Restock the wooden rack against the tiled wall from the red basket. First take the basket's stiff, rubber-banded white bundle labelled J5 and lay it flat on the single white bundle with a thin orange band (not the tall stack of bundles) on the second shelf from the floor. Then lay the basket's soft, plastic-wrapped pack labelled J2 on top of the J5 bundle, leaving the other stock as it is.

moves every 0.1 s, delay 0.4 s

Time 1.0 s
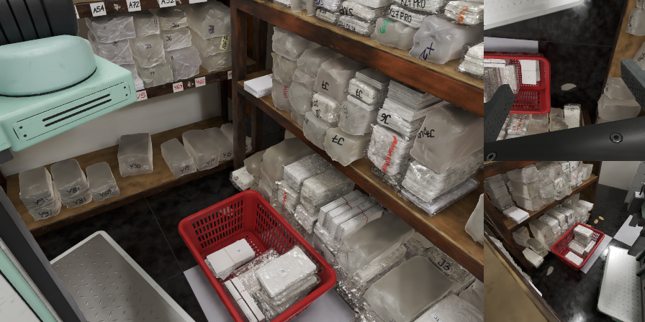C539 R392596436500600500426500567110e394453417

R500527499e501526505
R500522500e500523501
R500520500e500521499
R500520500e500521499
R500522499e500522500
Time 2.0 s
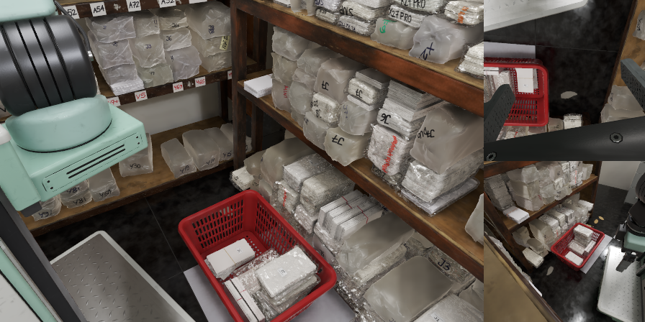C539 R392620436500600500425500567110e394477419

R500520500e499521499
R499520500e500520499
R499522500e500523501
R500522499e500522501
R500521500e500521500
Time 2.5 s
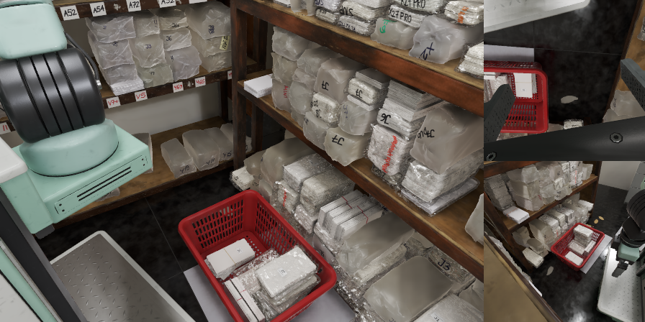C539 R392631436500600500426500567110e394488419

R500521500e500521499
R500522500e500522500
R500521499e500521500
R500520499e500521499
R500521500e500521499
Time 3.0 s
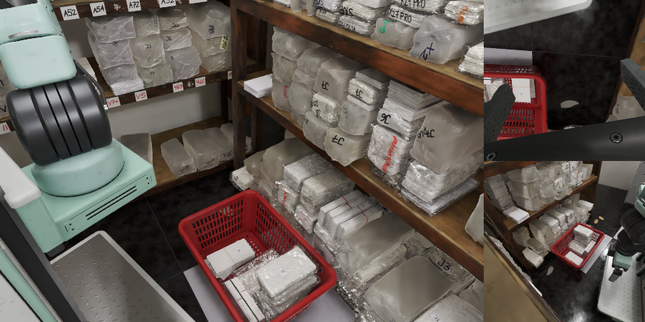C539 R392643436500600500426500567110e394499419

R500522500e500522500
R500523500e500523501
R499521500e500522500
R499521500e500521500
R500520500e500521499
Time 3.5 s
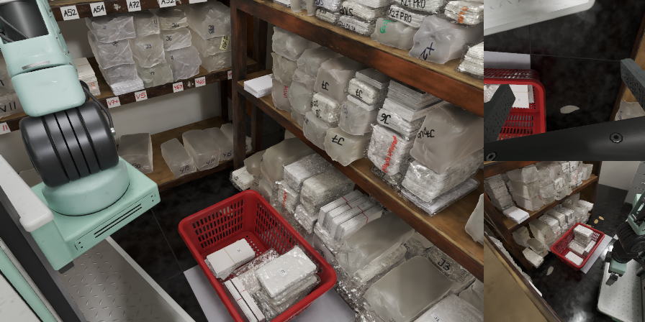C539 R392654436500600500425500567110e394510419

R500521500e500522500
R500521499e500521500
R500521499e500521500
R500520500e500521499
R500521500e500522500
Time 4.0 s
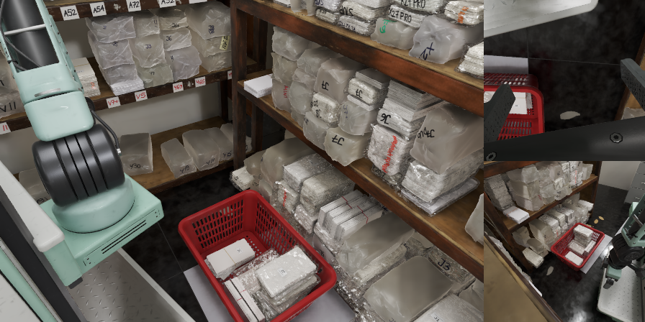C539 R392665436500600500426500567110e394522419

R500521500e500522500
R500519500e500520498
R500515500e499517493
R500511500e499513494
R499508499e499509497
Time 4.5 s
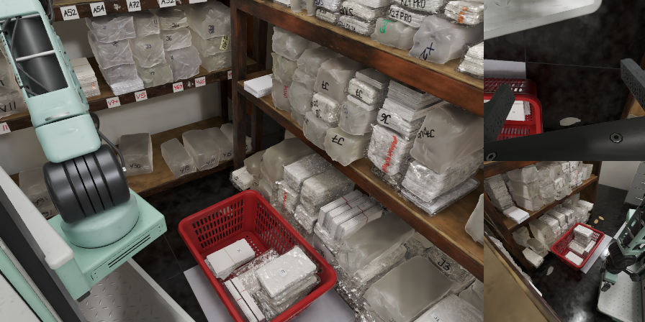C539 R392676436500600500425500567110e394533419

hold
hold
hold
hold
R507502500499501501500
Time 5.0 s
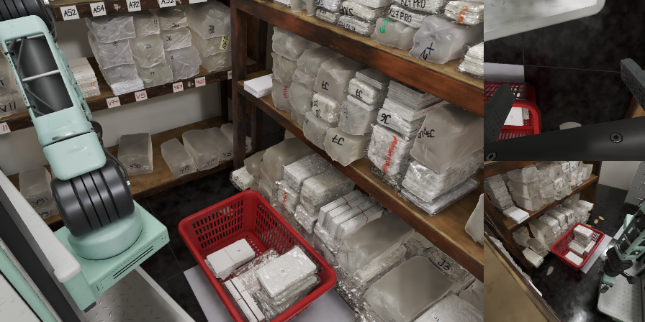C539 R392682436500600500425500567110e394540417

R515505500
R527509500497502503500
R537512500495503504500
R546515500494504505500
R550516499494504506500
R552517499494504506500
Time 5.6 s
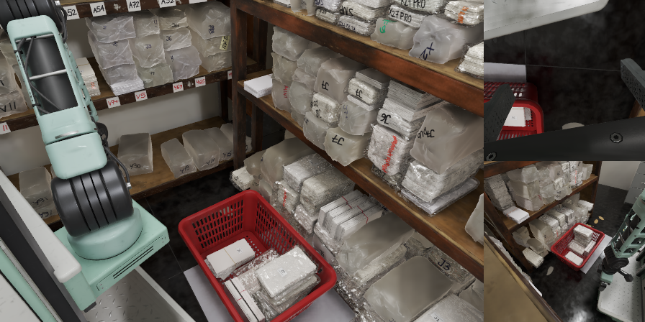C539 R396684436499600499426500567110e397541420

R552517500495504506500
R552517500495504506500
R552516500494504506500
R552516500494504506500
R552516500494504506500
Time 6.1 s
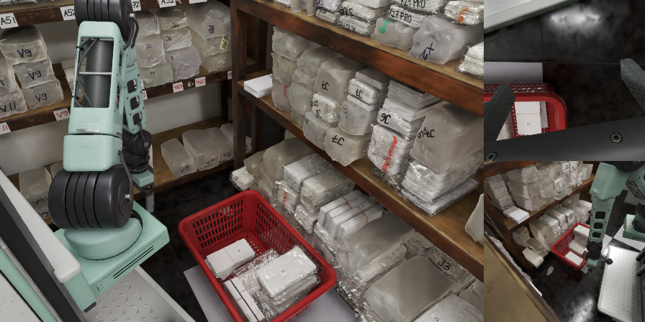C539 R420692436489599489431500572110e428548434

R552516500495504506500
R552517500495504506500
R550519500495505507500
R549522500495505507500
R546527500495504507500
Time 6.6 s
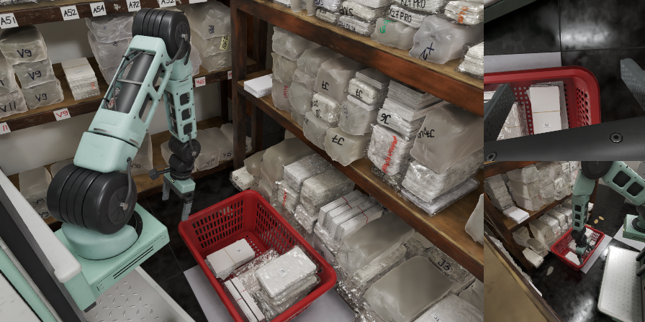C539 R447700436476595480436500577110e456558438

R541532500495503507500
R536538500494504507500
R530544500494504507500
R522549500495503507500e520565500
R516550500496503507500e515567498
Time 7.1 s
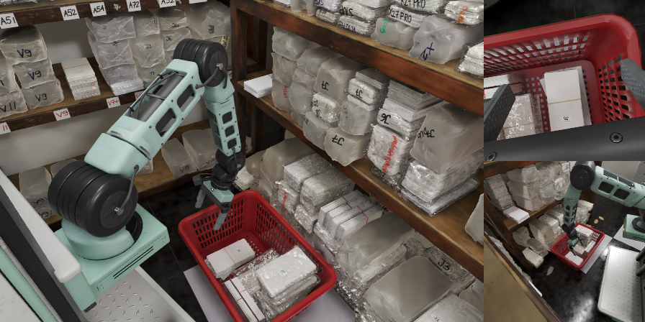C539 R472712436463589474442500581110e476575438

R510549500497503506500
R506545500497502505500
R503534500498502504500
R501521500499501502500
R500509501
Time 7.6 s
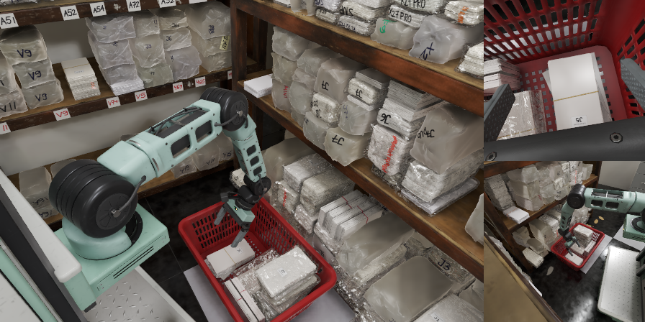C539 R485736436449580468447500585110e488606438

R500503501
hold
hold
hold
hold
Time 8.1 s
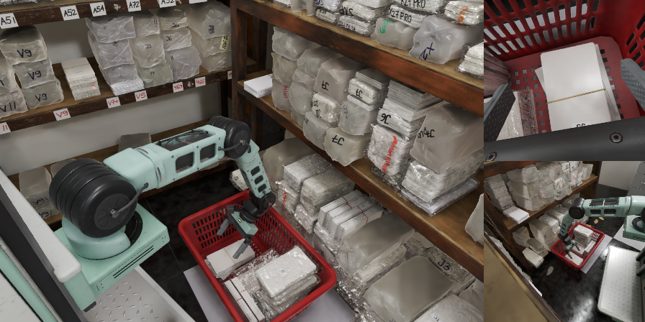C539 R486749436445576467449500586110e490626435

hold
R500498500
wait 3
R498504499500500501492
R496511498499500501500
R493521497499501502500
R492528497498501503500
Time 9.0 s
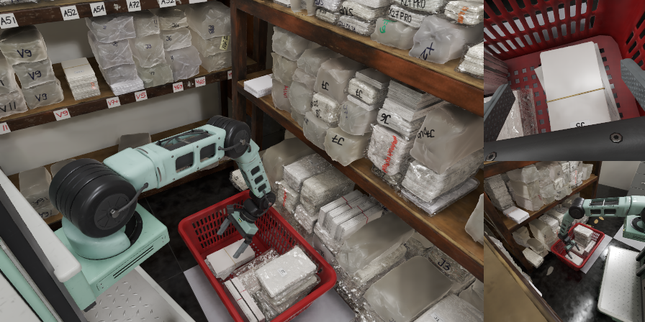C539 R486749436445577467449500586110e490626435

R492530496
R494528497499500502500
R497525499
R499523499
R500518500
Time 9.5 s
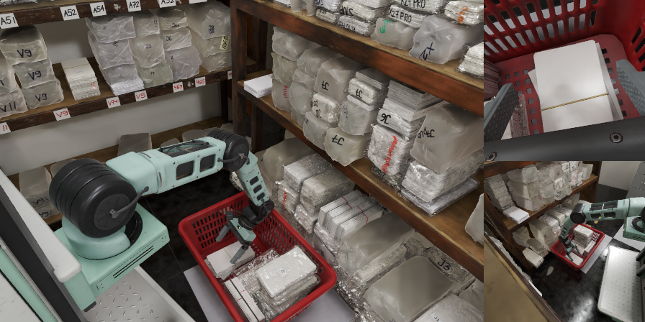C539 R483758435442574466449500586102e489635433

R500514500
R500507500
hold
hold
hold
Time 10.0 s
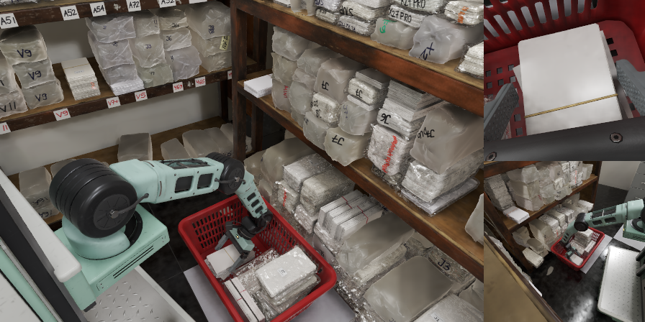C539 R482770434441573465449500586102e486652427

R500500501500500500493
hold
R500499500
R500499500500500499493
R500499500
R500499500500500500493
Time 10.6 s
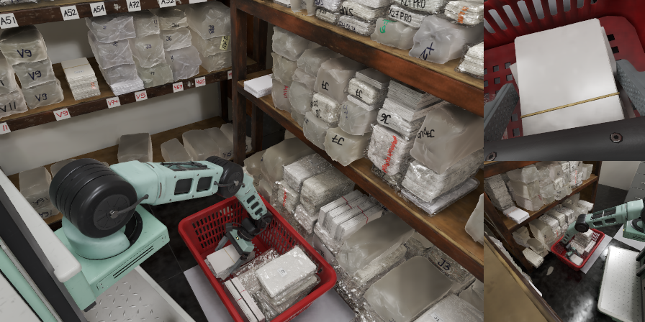C539 R482771434441573466449500586102e485655426

hold
hold
R499495500
R499488499
R500476500
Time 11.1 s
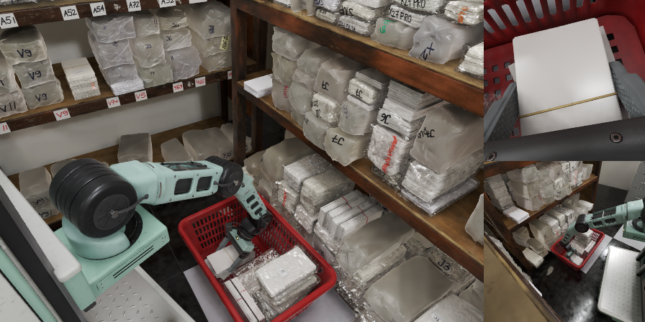C539 R482771434441573465449500586088e485654426

R500462500
R500450500
R499443499
R499441499500500500500e504436513
R499440500e501439510
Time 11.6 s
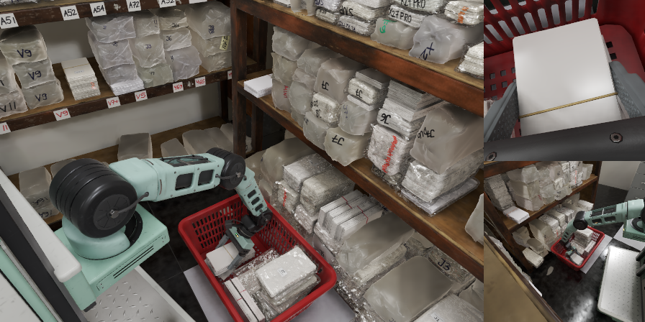C539 R482765434441573466450500586088e486649429

R499441500500498500500
R499441502500494500500
R500446506499489500500
R501452510499484501500
R501461511499481501500
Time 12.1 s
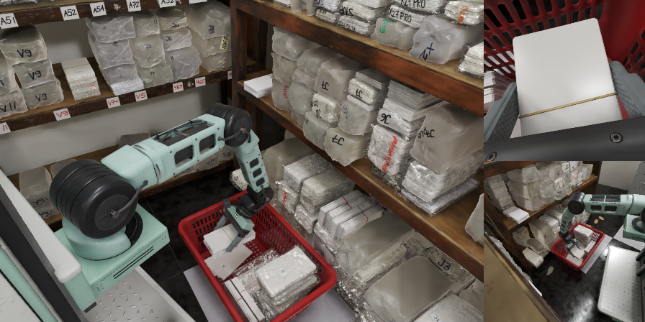C539 R481737434441574466450500586088e490617436

R502470511500480500500
R502476512500480500500
R503478513500480500500
R503478512500480500500
R503477513500480499500
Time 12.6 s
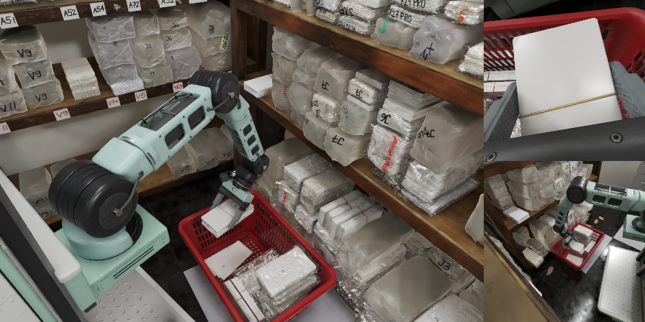C539 R482713438451573452430500571088e482594440

R503477513500480499500
R503477513500480500500
R503478513500481500500
R503478514500481500500
R503477514500480500500
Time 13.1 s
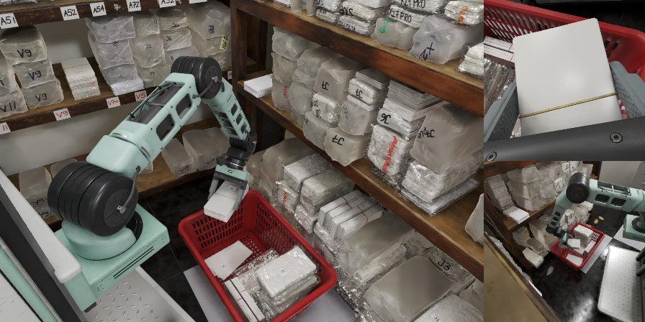C539 R483702444471573438409500542088e471587445

R503477514500480500500e477487504
R503477515500480500500
R503477515500480500500
R503477515500480499500
R503478515500480499500
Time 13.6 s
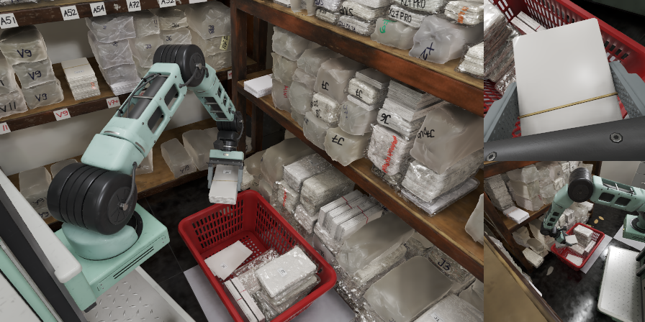C539 R485690451494573432400500508088e461580447

R503477515500480500500
R503477515500480500500
R503477515500480500500
R503477516500480500500
R503477516500480500500
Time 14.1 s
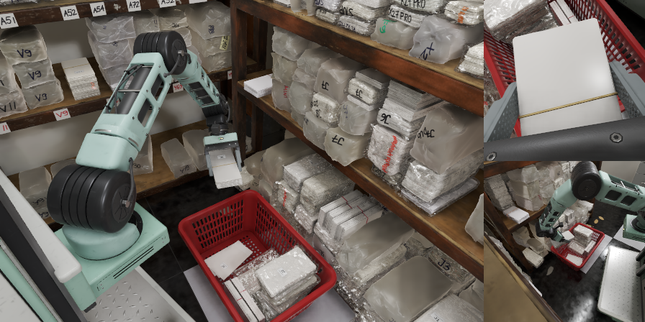C539 R487679459518573434404500473088e451573447

R502477516500480500500
R502477517500480499500
R502477517500481499500
R502478517501481500500
R502477517501480500500
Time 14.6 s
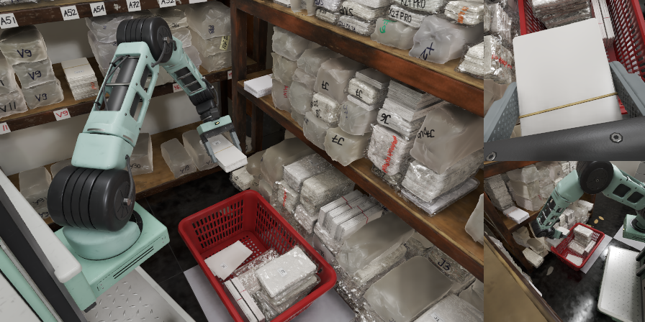C539 R489668467540573445419499441088e444565445

R501477517500480500500
R501477517500480500500
R501477517500480500500
R501477518500480500500
R501477518500480500500
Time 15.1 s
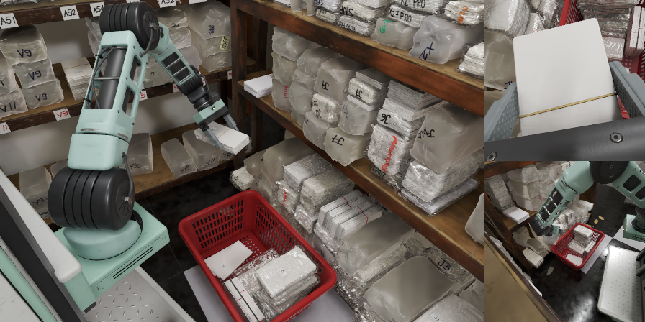C539 R490657476557573463445500416088e438556440

R500477518501480500500
R500477517501480500500
R500477518500480500500
R500477517500481500500
R499476518500480499500
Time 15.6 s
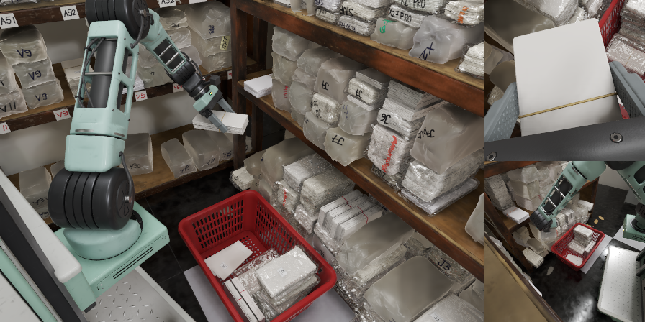C539 R491646485566573485478500403088e436547433

R499477518500480499500
R499478518500480500500
R499477518501480500500
R499476517501480500500
R502478518500481500500
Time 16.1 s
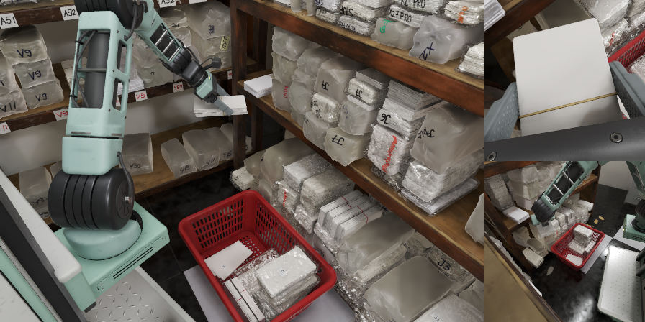C539 R491635495568573509513500401088e436539425

R509479519500482500500
R513483518500485500500
R513488514500489500500
R509493508500494500500
hold
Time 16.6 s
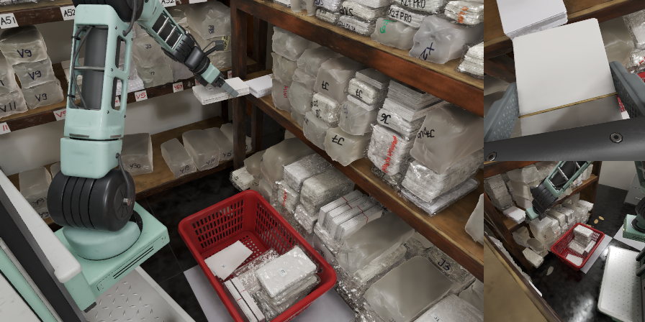C539 R491624504561573531546500411088e438533417

hold
R499499500
hold
R502499501
R507501504
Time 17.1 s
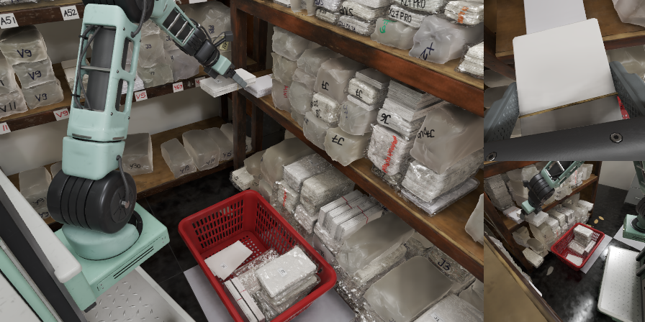C539 R496620509556573539558500418088e444532416

R514503510
R523505517
R530506521
R533506524
R533504524
R531503522
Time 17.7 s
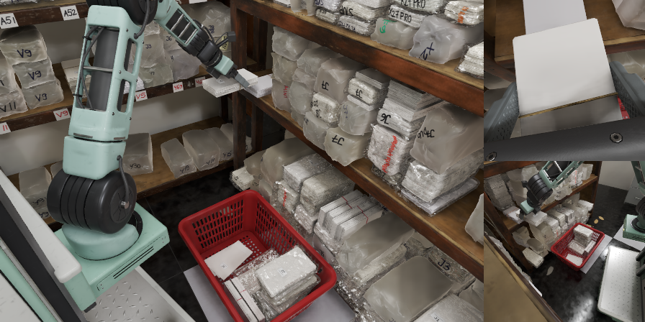C539 R499621511556573539558500418088e446534418

R530501521
R529500520
R529499520
R528499520
R523500517
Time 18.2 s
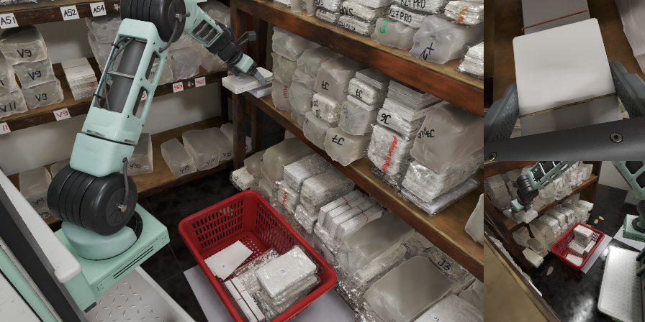C539 R515624523556573539558500418088e457546427

R517503512
R510504507
R504506503
R501504501
hold
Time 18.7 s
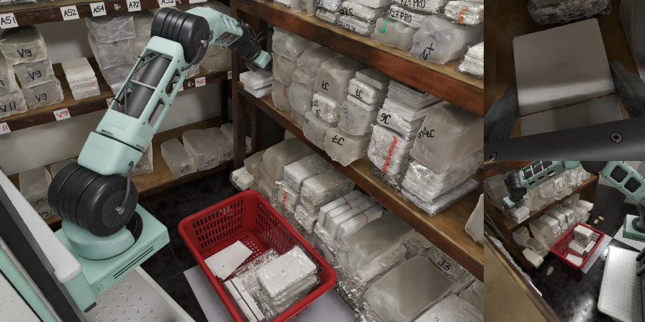C539 R530625533556573539557500418088e468559433

R500501500
hold
hold
R499502500500500500523
hold
hold
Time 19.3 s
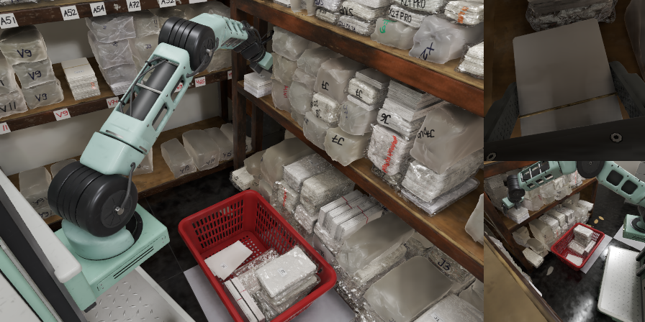C539 R533627535556573539558500418088e470563435

hold
hold
hold
hold
hold
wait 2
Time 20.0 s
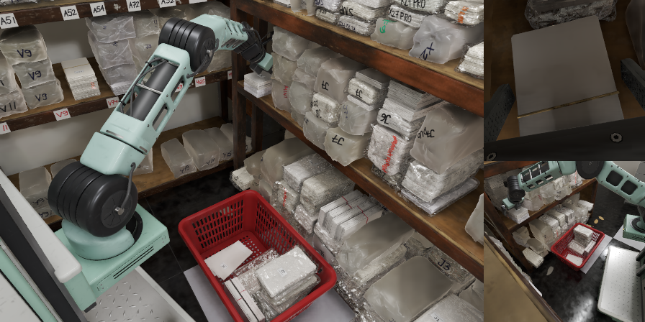C539 R533628535556573539558500418110e470564435

hold
R499498499
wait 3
R494498495
R487497490
R476495484
R468495479
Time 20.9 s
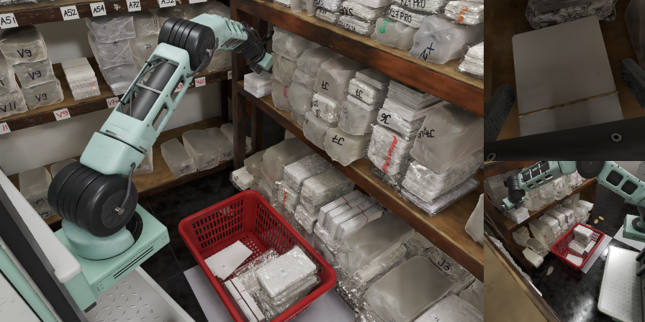C539 R532628535556573539558500418110e469563435

R464494474
R462494472
R459494471
R456493469
R456494467
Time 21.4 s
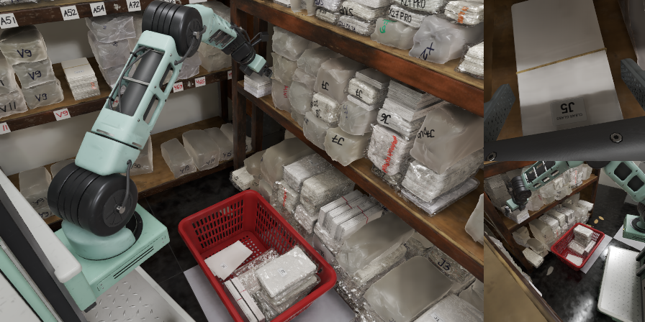C539 R522626528556573540558500418110e463554431

R458496465
R467505461499499502500
R478515459498498504500
R493528460496497508500
R504536462495496511500
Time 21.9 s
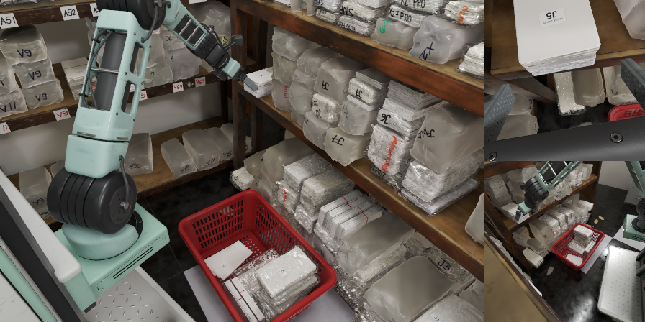C539 R501624512556573540558500418110e448537421

R512540462496497512500
R514539462498497510500
R515538462499498509500
R516539461500499508500
R516538461501500507500e488514525
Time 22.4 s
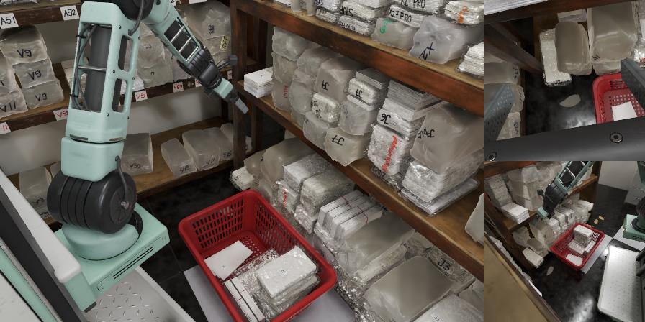C539 R495636492545581538561504421110e445530412

R514537460502500506500e486519531
R516534460504501504500e496522530
R518533460504502503500e507525528
R519533459504502501500e513529527
R519533459504502500500
